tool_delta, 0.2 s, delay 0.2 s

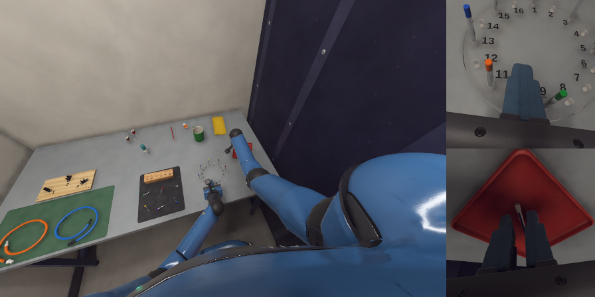R 120 812 627, 22 94 25, -73 -1 68, 16. L -71 817 387, -18 56 81, 98 0 22, 0. Base. Head -17 52. Camera 856, 0 78 62, 100 0 0

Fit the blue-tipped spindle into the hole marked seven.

R554512439498536527500 L494498503500498500500 B500500500
